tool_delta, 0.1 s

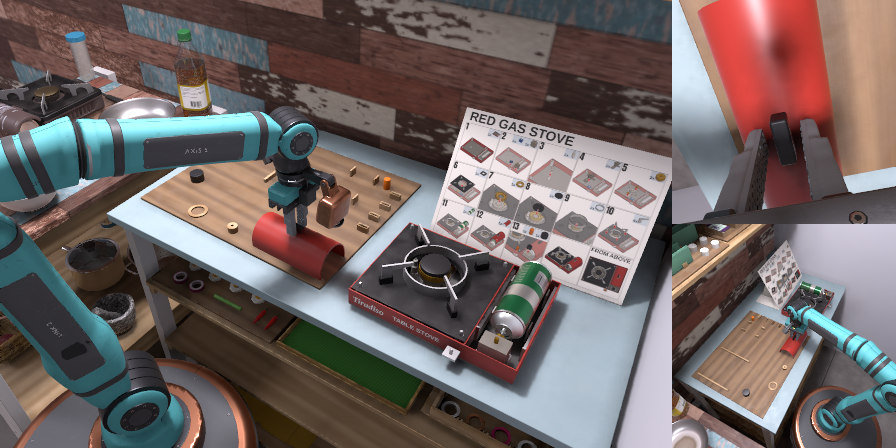R -87 747 904, 0 100 0, 58 0 82, 26. Camera 830, 0 64 77, 100 0 0

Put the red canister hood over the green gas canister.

R500499500500500500474
